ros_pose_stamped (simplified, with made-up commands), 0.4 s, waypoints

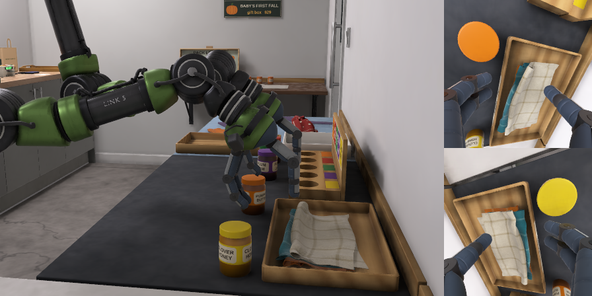R 641 -112 132, 28 0 -96, -95 13 -28, 72, tips 0 -45 146, 12 44 146, -12 44 147. L 640 119 133, 28 0 -96, 95 14 28, 72, tips 0 45 146, 12 -44 147, -12 -44 147. Base. Camera 702 -955 399, -16 96 -21, 99 17 0
right_pose: {position: {x: 0.6409, y: -0.1122, z: 0.1325}, orientation: {x: -0.653, y: 0.743, z: -0.093, w: 0.108}}
right_gripper: {position: 0.0721}
right_thumb: {thumb_x: 0.0000, thumb_y: -0.0453, thumb_z: 0.1455}
right_index: {index_x: 0.0115, index_y: 0.0438, index_z: 0.1465}
right_middle: {middle_x: -0.0115, middle_y: 0.0440, middle_z: 0.1469}
left_pose: {position: {x: 0.6399, y: 0.1186, z: 0.1327}, orientation: {x: 0.649, y: 0.747, z: 0.094, w: 0.109}}
left_gripper: {position: 0.0718}
left_thumb: {thumb_x: 0.0000, thumb_y: 0.0452, thumb_z: 0.1457}
left_index: {index_x: 0.0115, index_y: -0.0438, index_z: 0.1468}
left_middle: {middle_x: -0.0115, middle_y: -0.0436, middle_z: 0.1470}
base: {forward: 0.0000, left: 0.0000, turn_left: 0.000}

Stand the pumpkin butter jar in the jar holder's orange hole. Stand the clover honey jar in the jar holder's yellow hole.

right_pose: {position: {x: 0.5893, y: -0.1448, z: 0.1110}, orientation: {x: -0.503, y: 0.864, z: -0.002, w: -0.001}}
right_gripper: {position: 0.0730}
right_thumb: {thumb_x: 0.0000, thumb_y: -0.0457, thumb_z: 0.1455}
right_index: {index_x: 0.0115, index_y: 0.0446, index_z: 0.1464}
right_middle: {middle_x: -0.0115, middle_y: 0.0446, middle_z: 0.1469}
left_pose: {position: {x: 0.5881, y: 0.1640, z: 0.1117}, orientation: {x: 0.494, y: 0.870, z: -0.001, w: 0.001}}
left_gripper: {position: 0.0728}
left_thumb: {thumb_x: 0.0000, thumb_y: 0.0456, thumb_z: 0.1456}
left_index: {index_x: 0.0115, index_y: -0.0444, index_z: 0.1468}
left_middle: {middle_x: -0.0115, middle_y: -0.0442, middle_z: 0.1470}
base: {forward: -0.0001, left: 0.0001, turn_left: 0.000}
